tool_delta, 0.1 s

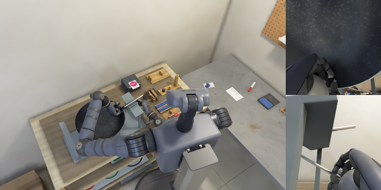R -36 1371 1002, -82 36 43, -1 -77 64, 0, tips 18 41 106, 19 55 107, 7 45 63, -11 43 56, -22 42 51. L -127 1299 913, 69 49 53, 6 -77 63, 4, tips 18 -33 106, 18 -61 108, 7 -44 69, -10 -41 61, -22 -39 56. Base. Camera 1478, 1 78 62, 100 -2 0

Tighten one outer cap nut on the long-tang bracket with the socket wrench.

R502501499492501498500t504524482i509469468r501499500l500500500 L500500501t500500500i500500500m500500500l500500500
